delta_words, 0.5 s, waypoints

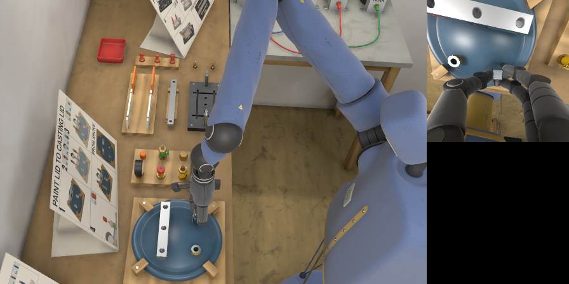R 51 1300 801, -1 100 0, -12 0 99, 14, tips 0 -20 176, 15 18 178, -15 15 177. Base. Camera 1389, 5 77 64, 100 -7 0

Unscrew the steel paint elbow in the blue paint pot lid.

R left 2 up 1 away 4 ccw 54 close 14t500530485i500476489m500480491 B500500500
